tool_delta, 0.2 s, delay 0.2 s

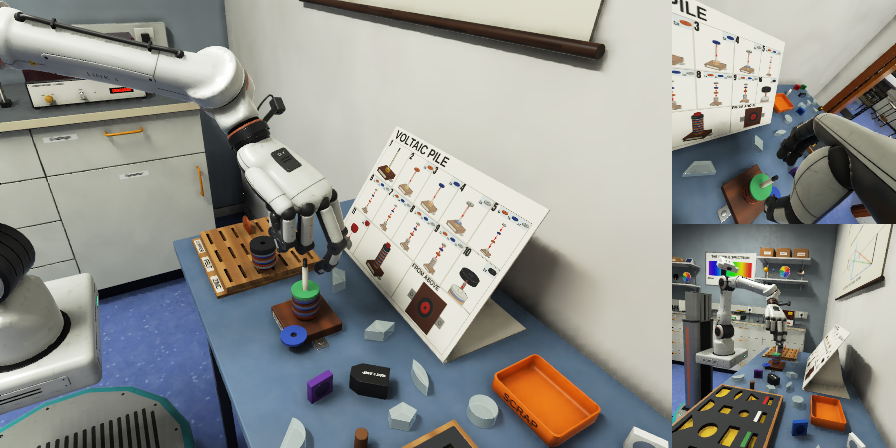R -45 414 596, 0 100 -1, 84 -1 -55, 64, tips 21 24 177, 34 109 178, 9 109 178, -14 57 94, -30 55 84. Camera 576, 1 52 86, 100 -2 0

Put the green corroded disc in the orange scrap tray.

R503499555500501500499r500500500l500500500
